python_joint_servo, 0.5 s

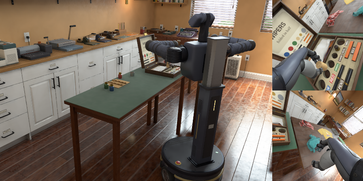R joints 126 84 -120 120 61 -62 52, 520 -399 983, 17 -3 -98, 97 -16 18, 39, tips 15 20 124, 24 74 126, 7 74 125, -10 40 66, -21 39 59. L joints 91 8 -95 82 56 -78 81, 608 -54 898, 0 0 -100, -100 -3 0, 20, tips 15 -27 125, 24 -62 125, 6 -62 125, -10 -43 56, -22 -41 51. Torso joints 611. Base. Camera -1413 1160 1510, 85 -37 -37, -39 -92 3
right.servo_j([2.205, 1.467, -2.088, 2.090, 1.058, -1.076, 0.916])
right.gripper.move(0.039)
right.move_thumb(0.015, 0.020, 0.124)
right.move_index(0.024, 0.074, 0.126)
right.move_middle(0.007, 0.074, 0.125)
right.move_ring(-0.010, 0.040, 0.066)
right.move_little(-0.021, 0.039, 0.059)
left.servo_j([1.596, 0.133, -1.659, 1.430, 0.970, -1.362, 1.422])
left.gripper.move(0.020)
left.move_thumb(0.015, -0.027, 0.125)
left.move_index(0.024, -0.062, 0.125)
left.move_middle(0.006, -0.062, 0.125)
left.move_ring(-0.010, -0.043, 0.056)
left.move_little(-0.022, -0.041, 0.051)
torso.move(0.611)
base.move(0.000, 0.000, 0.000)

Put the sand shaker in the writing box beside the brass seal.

right.servo_j([2.198, 1.468, -2.094, 2.092, 1.047, -1.067, 0.924])
right.move_middle(0.006, 0.074, 0.125)
right.move_little(-0.022, 0.039, 0.059)
left.servo_j([1.516, -0.069, -1.614, 1.104, 0.920, -1.288, 1.286])
left.gripper.move(0.005)
left.move_thumb(0.016, -0.038, 0.121)
left.move_index(0.023, -0.054, 0.123)
left.move_middle(0.006, -0.058, 0.123)
left.move_little(-0.021, -0.041, 0.051)
torso.move(0.615)
base.move(0.000, 0.000, -0.001)
